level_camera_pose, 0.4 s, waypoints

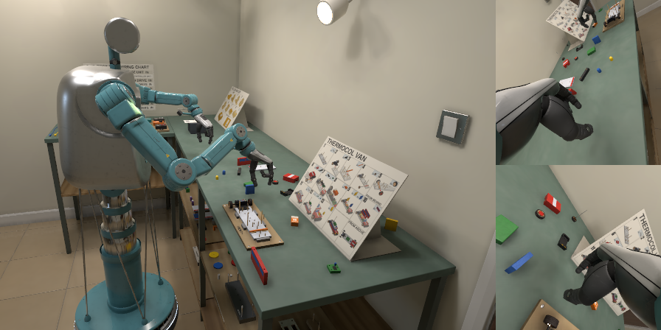R 77 513 1189, 7 97 -24, 96 0 29, 26, tips 15 19 125, 15 75 126, 6 43 74. L -204 489 1653, 0 100 0, -89 0 45, 24, tips 15 -19 124, 15 -74 126, 6 -44 74. Base. Camera 600, 1 35 94, 100 -4 0
R519628547507597476596500529026t500500500i500500500m500500500 L449622663500600500411500545024t500500500i500500500m500500500 B500500500

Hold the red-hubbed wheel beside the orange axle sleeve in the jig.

R522631565532588465574500567025m500500501 L449622663500600500411500545025m500501500
